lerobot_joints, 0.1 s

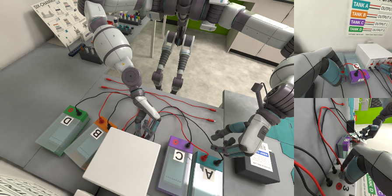R joints 138 27 -120 89 35 -13 7, 953 31 72, 82 -1 -58, 1 100 -1, 1, tips 22 42 152, 25 71 155, 9 55 79. L joints 126 59 -90 86 97 -42 41, 905 300 142, 4 -57 -82, -100 -8 1, 5, tips 21 -40 153, 24 -76 155, 8 -54 93. Torso joints 299. Base. Camera 1173 101 632, -60 -17 -78, -33 94 4
{"right_j1.pos": 138.1, "right_j2.pos": 27.2, "right_j3.pos": -120.1, "right_j4.pos": 89.0, "right_j5.pos": 34.9, "right_j6.pos": -13.2, "right_j7.pos": 6.9, "right_grip.pos": 0, "right_thumb_x.pos": 21.5, "right_thumb_y.pos": 42.2, "right_thumb_z.pos": 152.3, "right_index_x.pos": 24.9, "right_index_y.pos": 71.4, "right_index_z.pos": 155.0, "right_middle_x.pos": 8.8, "right_middle_y.pos": 54.9, "right_middle_z.pos": 79.0, "left_j1.pos": 125.6, "left_j2.pos": 59.3, "left_j3.pos": -89.8, "left_j4.pos": 86.4, "left_j5.pos": 96.8, "left_j6.pos": -42.1, "left_j7.pos": 41.1, "left_grip.pos": 4, "left_thumb_x.pos": 21.2, "left_thumb_y.pos": -39.7, "left_thumb_z.pos": 152.8, "left_index_x.pos": 23.7, "left_index_y.pos": -76.3, "left_index_z.pos": 154.6, "left_middle_x.pos": 8.3, "left_middle_y.pos": -54.4, "left_middle_z.pos": 93.1, "t1.pos": 299.4, "forward.pos": 0.0, "left.pos": 0.0, "turn_left.pos": 0.0}

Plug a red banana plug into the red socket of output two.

{"right_j1.pos": 137.8, "right_j2.pos": 27.7, "right_j3.pos": -119.4, "right_j4.pos": 89.9, "right_j5.pos": 34.2, "right_j6.pos": -14.0, "right_j7.pos": 6.9, "right_grip.pos": 0, "right_thumb_x.pos": 21.7, "right_thumb_y.pos": 42.0, "right_thumb_z.pos": 152.2, "right_index_x.pos": 24.9, "right_index_y.pos": 71.4, "right_index_z.pos": 154.0, "right_middle_x.pos": 8.8, "right_middle_y.pos": 54.3, "right_middle_z.pos": 78.9, "left_j1.pos": 125.6, "left_j2.pos": 59.3, "left_j3.pos": -89.8, "left_j4.pos": 86.5, "left_j5.pos": 96.7, "left_j6.pos": -42.2, "left_j7.pos": 41.1, "left_grip.pos": 5, "left_thumb_x.pos": 21.1, "left_thumb_y.pos": -39.8, "left_thumb_z.pos": 152.8, "left_index_x.pos": 23.6, "left_index_y.pos": -76.7, "left_index_z.pos": 154.6, "left_middle_x.pos": 8.1, "left_middle_y.pos": -54.2, "left_middle_z.pos": 93.2, "t1.pos": 299.4, "forward.pos": 0.0, "left.pos": 0.0, "turn_left.pos": 0.0}
